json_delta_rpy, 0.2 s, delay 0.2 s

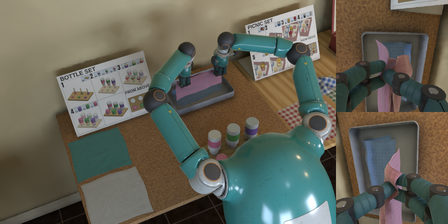R 625 -127 192, 30 -3 -95, -95 4 -30, 0, tips 0 -5 140, 12 7 144, -12 5 145. L 644 52 195, 31 -1 -95, 95 -5 31, 0, tips 0 -3 141, 12 -16 145, -12 -15 145. Base. Camera -558 618 1405, 63 -26 -73, -43 -90 -6

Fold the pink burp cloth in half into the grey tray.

{"base": {"forward": 0.1, "left": -9.3, "turn_left": 0.0}}
